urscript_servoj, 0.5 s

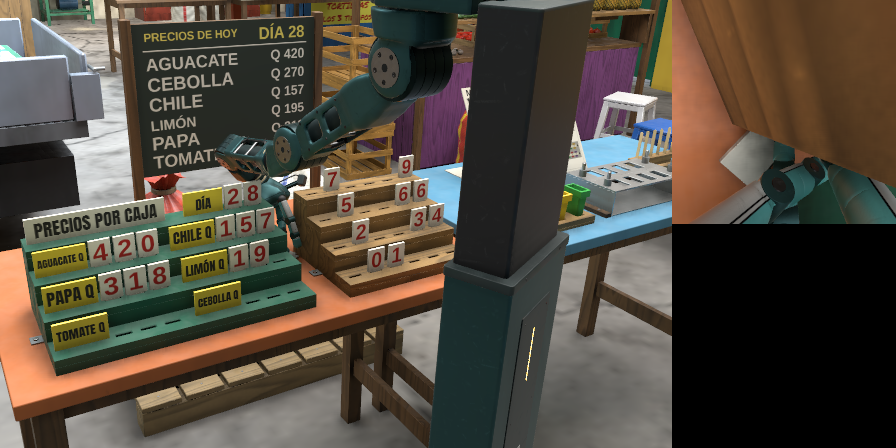R joints 14 48 32 -36 -93 -137, 466 -174 37, -64 8 -76, -27 91 33, 30, tips 0 35 135, 15 9 162, -15 9 162. Torso joints 679. Base. Camera -473 965 709, 53 -75 -39, -81 -59 2
servoj([0.2463, 0.8452, 0.5623, -0.6203, -1.6220, -2.3920])
rq_move(203)
set_thumb([0.000, 0.035, 0.135])
set_index([0.015, 0.009, 0.162])
set_middle([-0.015, 0.009, 0.162])
set_torso([0.679])
set_base([0.000, 0.000, 0.0000])

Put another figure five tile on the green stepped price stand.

servoj([0.2514, 0.8596, 0.5131, -0.6096, -1.5947, -2.3814])
set_middle([-0.015, 0.008, 0.161])
set_base([0.000, 0.000, 0.0001])
